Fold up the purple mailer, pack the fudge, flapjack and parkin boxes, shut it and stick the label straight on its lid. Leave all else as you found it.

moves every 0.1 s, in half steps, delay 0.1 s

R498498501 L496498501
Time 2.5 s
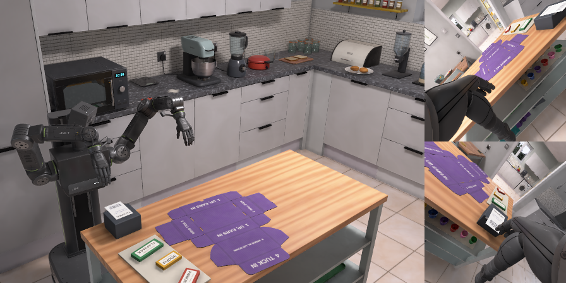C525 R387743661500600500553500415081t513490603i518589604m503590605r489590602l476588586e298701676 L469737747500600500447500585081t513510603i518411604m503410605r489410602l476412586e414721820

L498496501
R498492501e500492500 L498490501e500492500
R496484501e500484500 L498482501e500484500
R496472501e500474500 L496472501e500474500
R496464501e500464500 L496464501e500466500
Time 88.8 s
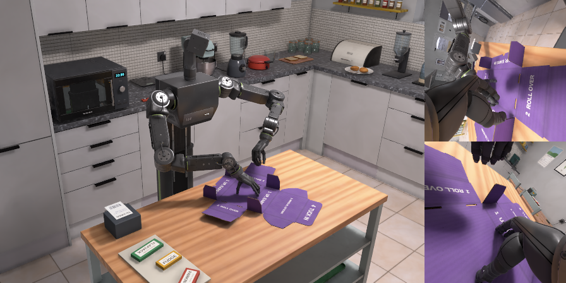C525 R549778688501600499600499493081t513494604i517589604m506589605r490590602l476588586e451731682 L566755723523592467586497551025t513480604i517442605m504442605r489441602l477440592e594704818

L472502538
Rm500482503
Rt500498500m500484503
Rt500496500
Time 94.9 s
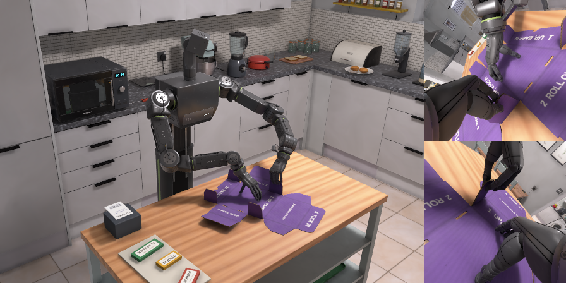C525 R553778683500600499585500448081t512490603i518588605m502595605r490590602l476588586e457736688 L583766692507600495565499576000t514466604i518456606m502458605r490460602l477460592e589713784

R497510509m502490502 L513500488500526500500t502467480i498520490
R497510509m502487503 L513500488500526500500
R495510510m502486503 L511500486500526500500
R495508510m501486502 L511500486500526500500
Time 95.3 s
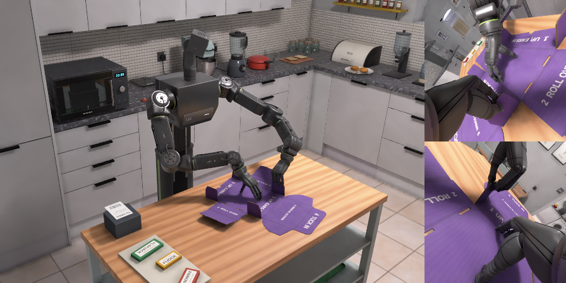C525 R553778684500600500585500448081t513490603i518589604m503595604r490590602l476588586e458736688 L586766690506600494577500564000t514465604i517455606m502458605r490461602l477460592e586712776

R493508511m501485502 L508500485499524498500i498522488
Rm502483502 L505500488499520498500
R493508506
Rm504481503
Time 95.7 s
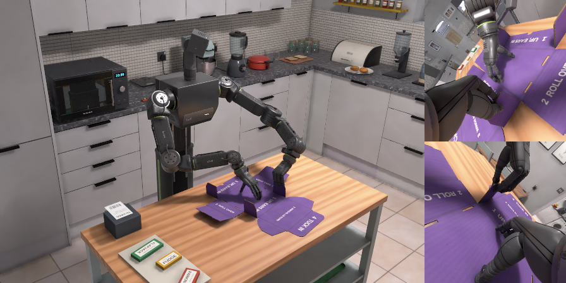C525 R553778685499600500585500448081t513490603i517589604m501595604r490590602l476588586e458736689 L587766688505600493584500554000t515465604i518455606m502458605r490461602l477460592e584711771

Lt500468481
Rm505479502
Ri501501500m505478502
R492508507m505477502
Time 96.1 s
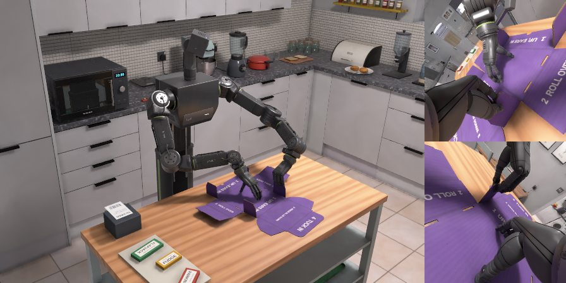C525 R553778685499600500585500447081t513490603i517589604m501595604r490590602l476588586e458737689 L587766688505600493585500553000t515465604i518455606m502458605r490461602l477460592e584711771

R488508514m505477502e497498497
R484508524m506476502
R481510529
R483506528i500499500 Lt501467480i498520490m503510494r501507496
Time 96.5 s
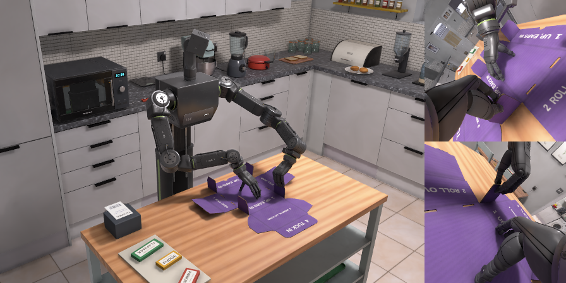C525 R552777687500600499585500448081t513490603i518590604m506585605r490590602l476588586e457736688 L587765688505600493585499553000t513466604i518457605m501458605r490459603l477460592e584711770

R487494519m501488501 L500500500
R493478511m501490502
R496464501m500496502
R499456496502496501500m499507501
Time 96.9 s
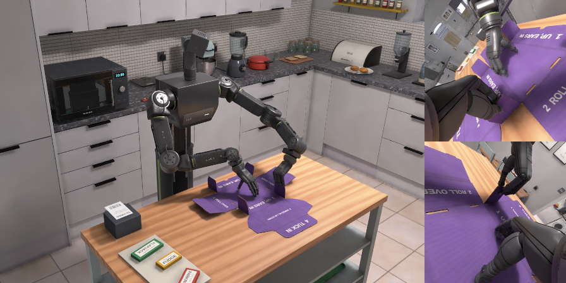C525 R551775690498600501585502448079t513489603i518589604m507574607r490590602l476588586e457736688 L587766688505600493585499553000t513466604i517456606m501458605r490460602l477460592e584711770

R498468492502482499500m498514499
R497482490499466498500m499513498
R497494489499454498500m498508498
R494498487499450498500m498504499
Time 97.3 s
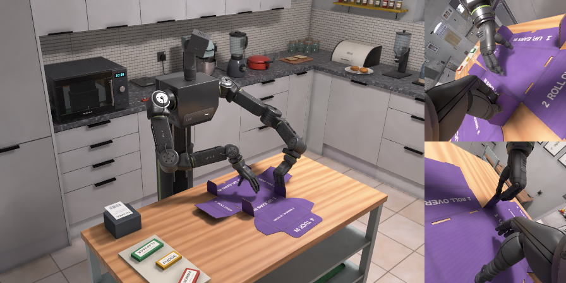C525 R551771689498600501591502458081t513490603i518589604m505587606r490590602l476588586e456734686 L587766688505600493585499553000t513466604i517456606m501458605r490460602l477460592e584711771

R493500485499450498500 Lt501468481i499521489r501505497
R493500485501450498500
R496500487501450498500
R495500485501450498500
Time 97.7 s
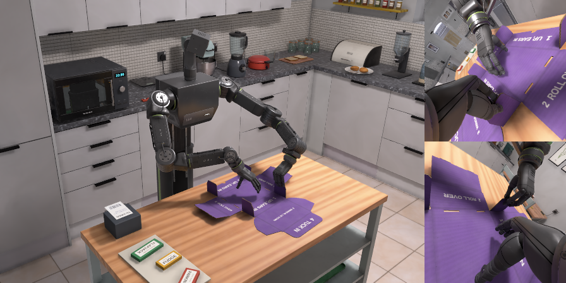C525 R550771687499600500599501485081t513490603i518589604m504590605r490590602l476588586e453731682 L587766688505600493585499553000t513466604i517456606m501458605r489460602l477460592e584711771

R496500487499450498500
R496498487499456496500
R497498490499470498500
R496498495499484498500
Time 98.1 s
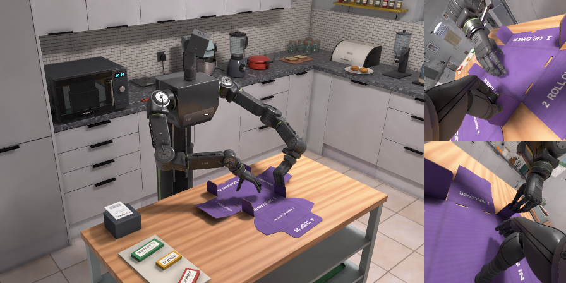C525 R550771684500600500599500512081t513490603i518589604m503590605r490590602l476588586e452727679 L587766688505600493585499553000t513466604i517456606m501458605r489460602l477460592e584711771

hold
hold
R499500502 Lt500468481m503510494
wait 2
R499498502 Lm502509495
